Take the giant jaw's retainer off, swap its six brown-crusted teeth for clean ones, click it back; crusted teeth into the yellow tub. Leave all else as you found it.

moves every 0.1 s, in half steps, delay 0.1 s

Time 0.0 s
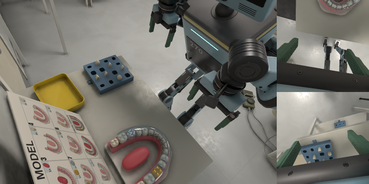C552 R542609414500600501555501416110e502569478 L571608319501600500445500583110e643571300

hold
B502502502
B506508509
B512516517
B518524524
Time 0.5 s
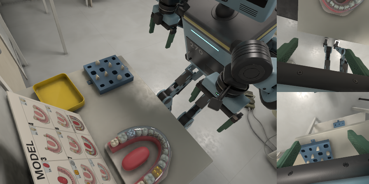C552 R542609410500600500556500417110e502569475 L573607316501600500443501582110e644571298

B522529529
B524532532
B523531531
B521528528
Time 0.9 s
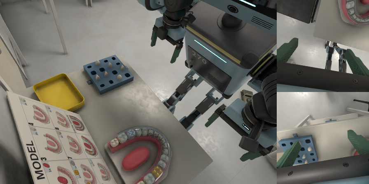C552 R545609385500600501563501423110e498569450 L584608295501600500436500577110e656571285

B517523523
B512516517
B506508509
hold
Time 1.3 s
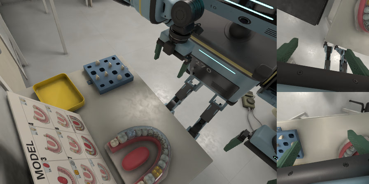C552 R548609368500600501568501427110e498569427 L593608280501600501431500572110e666571274

hold
hold
hold
hold
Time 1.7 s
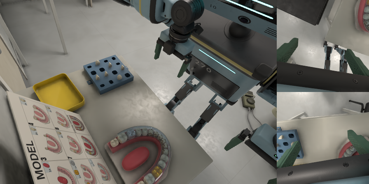C552 R548609369500600501568500427110e498569426 L593608281501600500431501573110e667571274

hold
hold
R499506469500518500460
R498512438500538500460
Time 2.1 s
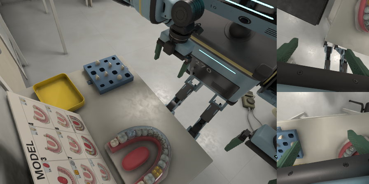C552 R548609368500600500567500426110e497569426 L593608281501600500431501572110e667571274

R500522424500552500460
R497530425500558500460e518496451
R498538432500560500472e519496455
R499540436498560500500
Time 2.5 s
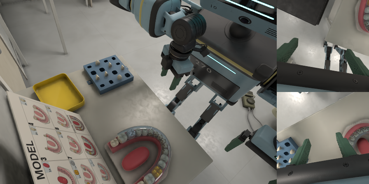C552 R547614352500600501532501405053e501568415 L593608281501600500431500572110e667570274

R498540440498560500500
R497540442500560500500
R497540442500560502500
R500540440498560501500
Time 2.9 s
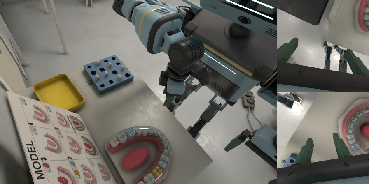C552 R547623339500600501487501401046e505569405 L593608281501600500431501572110e667571274

R498540440498560500500e524506458
R498538438500560500500
R498536432500558500500
R497534425498558500500
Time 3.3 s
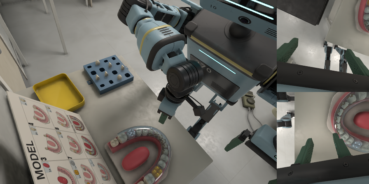C552 R547632325500600501444501417046e511571395 L593608281501600500431501572110e667571274

R498524430498550501500
R498512440500538502500
R500504465500522500500
R500502490
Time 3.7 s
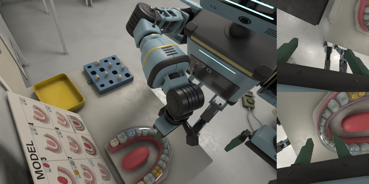C552 R546636311500600501420500440046e519575384 L593608281501600500431501572110e667571274

hold
hold
R502512500498502500500
R503524503500506500500
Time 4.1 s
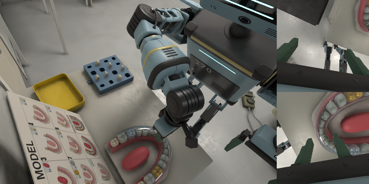C552 R546636311500600500419500442046e520576383 L593608281501600500431500572110e667571274

R501532502
R502532500
R502528500
R500520500
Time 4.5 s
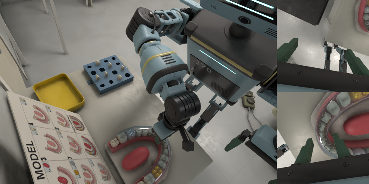C552 R547643311500600500417500444046e519579383 L593608281501600500431500572110e667571274

R500510500
R500504500
hold
hold
R500500500498500500460
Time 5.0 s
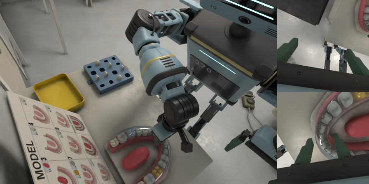C552 R547645311500600500417500444046e519580382 L593608281501600500431500572110e667571274

R500500500498500500460
R500500500500500500460
R500500500500500502471
R500498500
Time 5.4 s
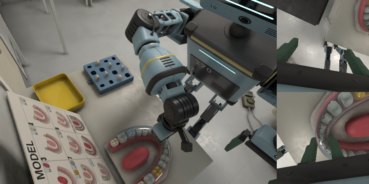C552 R547645311500600500417500444028e519580383 L593608281501600500431500572110e667571274

R500492500500498500500
R498484500
R500470500
R500460500500502500500e507474504
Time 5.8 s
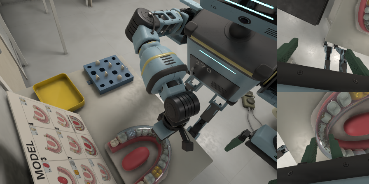C552 R546643311500600500417500444028e519579383 L593608281501600500431500572110e667571274

R499444506500512500500
R500436518500526500500
R497442547500540500500
R495458571502548500500
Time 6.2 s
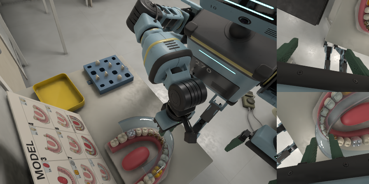C552 R547631314500600499410500456027e519572386 L593608281501600500431500572110e667571274

R496486585500552500500
R497514590500556500500
R496538585500558498500e469478562
R498554578502556499500
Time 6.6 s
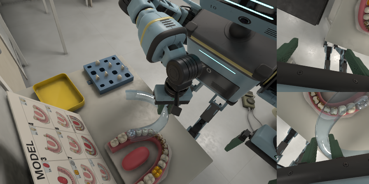C552 R546630333500600499400500496027e511564400 L593608281501600500431500572110e667571274

R499568566502554499500
R498578553500552500500
R500576535500542500500
R502570519500532498500
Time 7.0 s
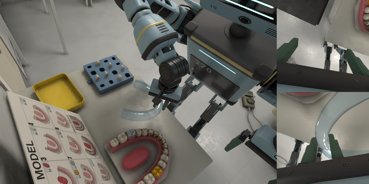C552 R545645346500600500406500535027e507564408 L593608281501600500431500572110e667571274

R501558506500518500500
R500544502500506500500e501514486
R500530500
R500520500
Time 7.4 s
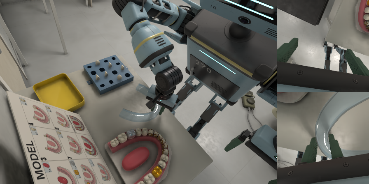C552 R545657348501600500411501546027e505568406 L593608281501600500431500572110e667571274

R500510500
hold
hold
R500500500500500500510
R500500500500500500509
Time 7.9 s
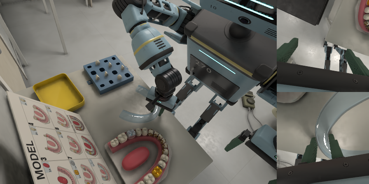C552 R545659347500600500411500545027e505570404 L593608281501600500431500572110e667571274

hold
hold
R500496500
R500476500
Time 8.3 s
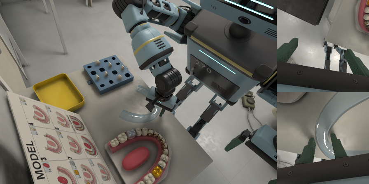C552 R545659347500600500411500546036e505570404 L593608281501600500431500572110e667571274

R499452496
R501434480500494500500
R503430460500488500500
R506442432500484500500
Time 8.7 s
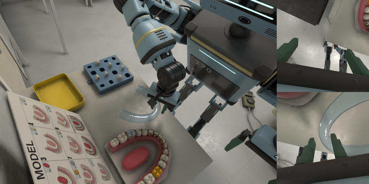C552 R545648344500600499410501543036e506566406 L593608281501600500431501572110e667571274

R507458409500482500500
R510472399502482500500
R509480395500480500500
R509490395500480502500
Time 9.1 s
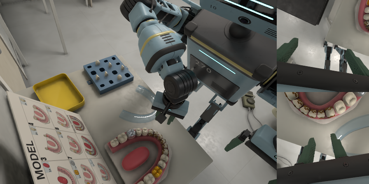C552 R547639325500600500405500530036e513567395 L593608281501600500431501572110e667571274

R509498395500482502500
R507508409500486500500
R505516429498490500500
R503512462498494501500
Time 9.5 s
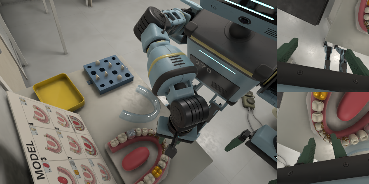C552 R549639304501600501402501517036e526575379 L593608281501600500431501572110e667571274

hold
R498500500
hold
R498502500500500500496
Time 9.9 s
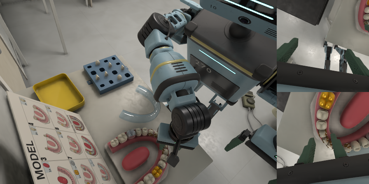C552 R549640301500600500401500516036e530578375 L593608281501600500431501572110e667571274

R499512498
R499522498
R500528500
R500528500
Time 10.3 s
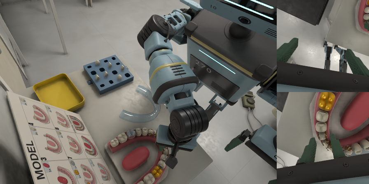C552 R549643300500600500401500516032e530579375 L593608281501600500431500572110e667571274

R500524500e500506498
R500518500e502500499
R500510500
R500504500
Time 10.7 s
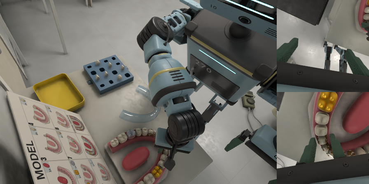C552 R549647300500600500401500516032e530581374 L593608281501600500431500572110e667570274

hold
hold
R500498500500500500468
hold
R500500500
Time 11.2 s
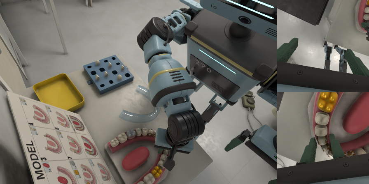C552 R549648300500600500401500516024e530581374 L593608281501600500431500572110e667570274

hold
R500492500
R500478500
R498458500
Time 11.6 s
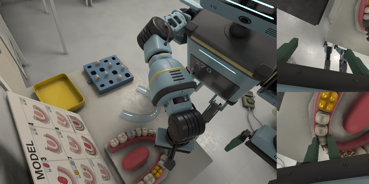C552 R549646300500600500401500516020e530581374 L593608281501600500431500572110e667570274

R498440500
R483436510498500500500
R454448528498498501500
R426464542498498501500
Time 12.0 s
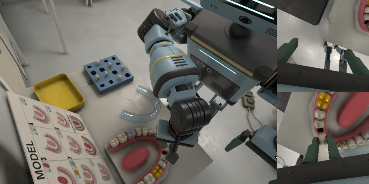C552 R546634302500600499401500515020e529575376 L593608281501600500431500572110e667570274

R412480551496496501500
R407490554
R407496554498496501500
R407500552496496501500
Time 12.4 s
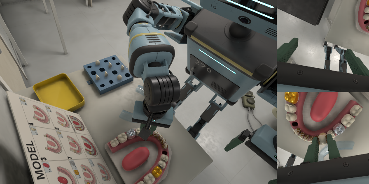C552 R527630313499600496401500513020e516571389 L593608281501600500431500572110e667570274

R407502554496496501500e451500568
R407504554496496501500e457500568
R407504554496496501500
R409506552496496501500
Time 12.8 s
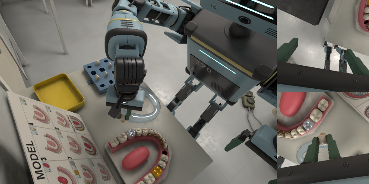C552 R506630324499600492400499510020e505571404 L593608281501600500431500572110e667571274

R409512552496496501500
R407512552496496501500
R407512554495496503500
R409516554495496503500e480516551
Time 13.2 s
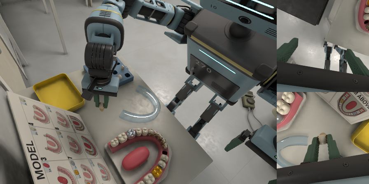C552 R486633336498599489400499506020e497575417 L593608281501600500431500572110e667570274

R409518552496496501500e483520545
R409520552496496501500e484522539
R409528552496496501500e486522532
R421536547498496501500e490526526
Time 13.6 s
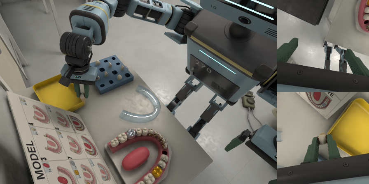C552 R466637347498599485400498503020e493580428 L593608281501600500431500572110e667571274

R437544539498498501500
R458548523
R481550510
R498538501
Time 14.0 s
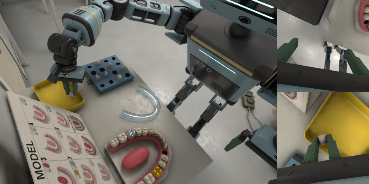C552 R454647354498599483400498502020e491586432 L593608281501600500431500572110e667570274

R502518500
hold
hold
hold
R500500500500498500512
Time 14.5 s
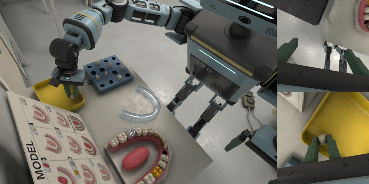C552 R454650355497599483400498502020e491588432 L593608281501600500431500572110e667570274

hold
hold
hold
R500486500
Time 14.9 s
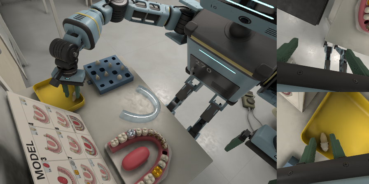C552 R454650355498599483400498501032e491588432 L593608281501600500431500572110e667570274

R500462500
R513446491
R538448478
R564460466502498499500
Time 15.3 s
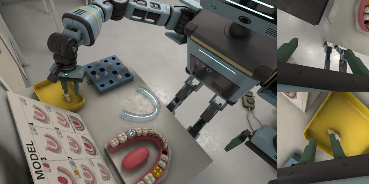C552 R455644354498599483400498501032e491585432 L593608281501600500431501572110e667570274

R581474455504496499500
R590486451506496499500e512476466
R594494450e513476462
R595498449504498499500e516480459
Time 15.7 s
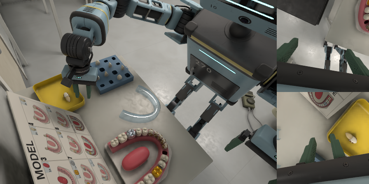C552 R471637345498599486400498499032e493580427 L593608281501600500431501572110e667571274

R594500450504496499500e516488450
R594502450504496499500e519490447
R592502450504496499500e524488444
R592502450504496499500e527490439
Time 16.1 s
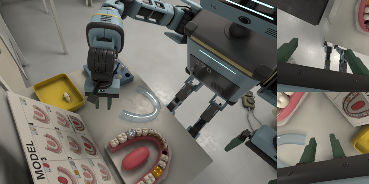C552 R492637334499599489400498497032e497577417 L593608281501600500431501572110e667571274

R592502450504496499500e531490438
R594504450506496499500
R592506452506496499500
R592506452504496499500
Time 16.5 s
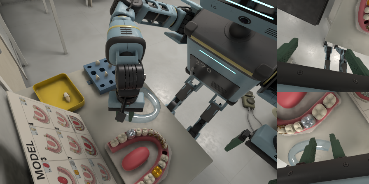C552 R513638323499600494400499494032e504574403 L593608281501600500431501572110e667571274

R592504450504496499500
R592504450504496499500
R592504450504496499500
R585504454
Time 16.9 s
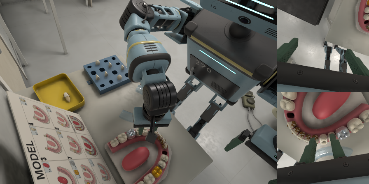C552 R533639313500600498400499490032e515575388 L593608281501600500431501572110e667571274

R573502462502498500500
R549500475
R523500489
hold
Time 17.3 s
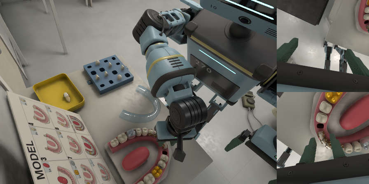C552 R549640304499600500401499489032e526577378 L593608281501600500431500572110e667571274

hold
hold
hold
R500512498
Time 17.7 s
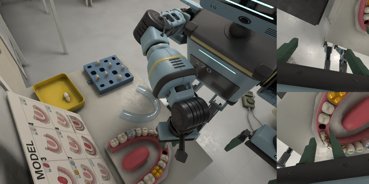C552 R549640304499600500401499489032e526577378 L593608281501600500431500572110e667571274

R499524498500500498500e503504497
R500530500e501508496
R500528500
R500524500
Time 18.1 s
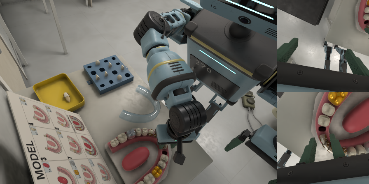C552 R549644304500600500401500489032e526578377 L593608281501600500431500572110e667571274

R498516500
R500510500
hold
hold
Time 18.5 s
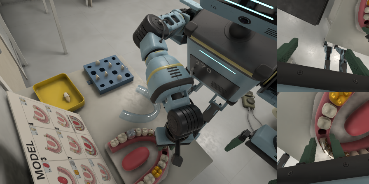C552 R549648304500600500401500489032e526581377 L593608281501600500431500572110e667571274

hold
R500500500500500500468
hold
hold
hold
